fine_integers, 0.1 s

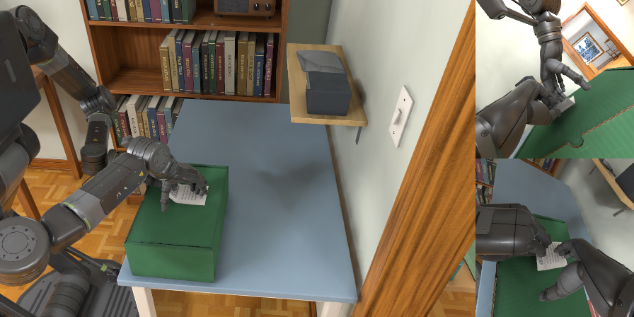R 457 -15 916, -7 -6 -100, 60 80 -9, 90, tips 15 -5 124, 21 99 125, 4 99 125, -13 100 122, -28 99 105. L 424 27 913, 73 -3 -68, -68 6 -73, 0, tips 15 -43 124, 21 -54 125, 4 -53 125, -12 -49 121, -28 -52 109. Base. Camera 653 -725 1623, -5 78 -62, 100 8 1
45710,-1464,91614,-9737,-29306,1201,8965,1488,-528,12428,2100,9940,12521,359,9934,12488,-1270,9964,12165,-2837,9903,10521,42414,2723,91263,-16726,18014,-7611,0,1472,-4311,12417,2079,-5399,12488,421,-5344,12455,-1231,-4892,12130,-2756,-5151,10921,0,0,0

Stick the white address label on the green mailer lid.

45759,-1479,91228,-9727,-29301,1207,8984,1495,-539,12426,2095,9954,12517,357,9939,12483,-1267,9951,12162,-2829,9930,10530,42496,2724,91187,-16739,18008,-7607,0,1490,-5608,11943,2027,-4613,12177,428,-4940,12254,-1215,-4603,11946,-2751,-5218,10921,4,1,-2
